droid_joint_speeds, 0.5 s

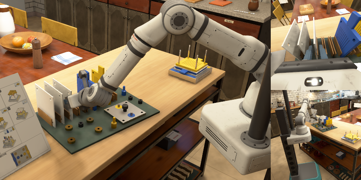R joints -71 58 88 75 -44 -38, 437 631 103, 81 30 -50, 35 -94 0, 24. Torso joints 550. Base. Camera -692 854 775, 80 -36 -48, -38 -92 5

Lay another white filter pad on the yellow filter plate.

[0.00, 0.00, -0.01, 0.01, 0.00, -0.01, 1.00, 0.000, 0.000, 0.000, 0.000]
